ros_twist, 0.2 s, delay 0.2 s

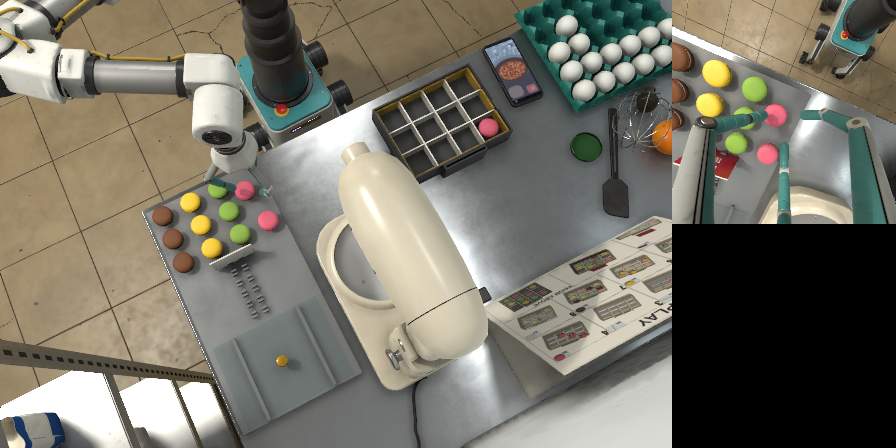R 490 -258 57, 0 0 -100, 16 99 0, 57, tips 0 -35 199, 30 17 199, -30 18 199. Base. Camera 966 -275 1189, -26 11 -96, 48 87 -3

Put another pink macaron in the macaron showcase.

twist: {linear: {x: -0.006, y: 0.000, z: -0.005}, angular: {x: 0.00, y: 0.00, z: -0.68}}
gripper: {position: 0.057}
thumb: {thumb_x: 0.000, thumb_y: 0.000, thumb_z: 0.000}
index: {index_x: 0.000, index_y: 0.000, index_z: 0.000}
middle: {middle_x: 0.000, middle_y: 0.000, middle_z: 0.000}
cmd_vel: {linear: {x: 0.000, y: 0.000}, angular: {z: 0.00}}
